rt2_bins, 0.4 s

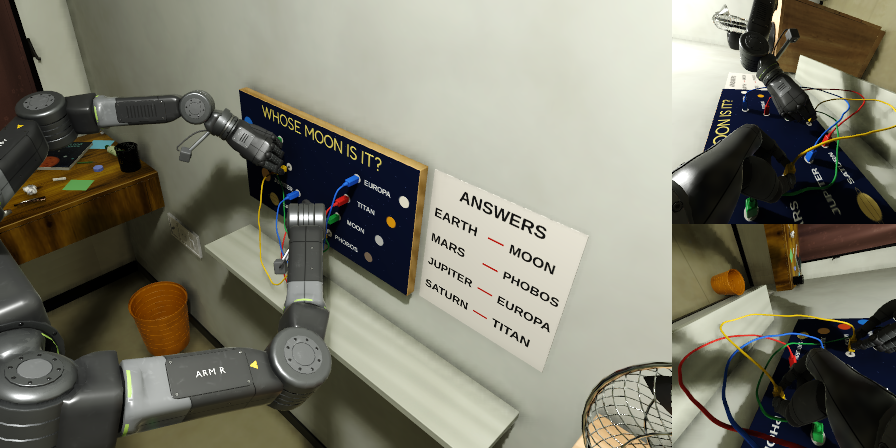R 651 11 996, 69 2 -72, -2 100 0, 1, tips 15 35 124, 17 58 125, 7 45 63, -10 43 56, -22 42 51. L 649 149 1118, 69 -2 -72, 2 100 0, 2, tips 15 -34 124, 17 -57 125, 7 -45 63, -10 -42 56, -22 -42 51. Base. Camera 17 -720 1695, 57 60 -57, 73 -68 0

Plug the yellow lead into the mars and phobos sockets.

0 136 127 128 128 128 128 255 128 135 125 129 122 125 128 128 128 128 128 128 128 128 128 136 128 127 128 128 128 255 129 122 125 129 135 125 128 128 128 128 128 128 128 128 128 128 128 128
